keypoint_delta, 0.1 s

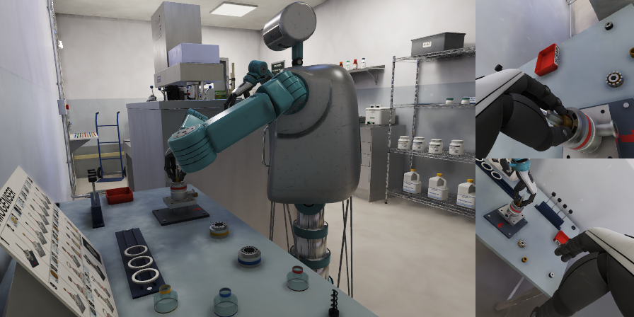R 11 45 1408, 0 100 0, -89 0 -45, 96, tips 15 -12 123, 21 106 124, 4 106 125. L -218 251 1078, 0 100 1, 83 0 -56, 14, tips 15 -32 124, 24 -61 126, 6 -60 125. Base. Camera 393, -1 18 98, 100 3 0

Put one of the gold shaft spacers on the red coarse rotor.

R500500500t500500500i500500500m500500500 L500501500488500508510500493t500491497i499506498m500504498
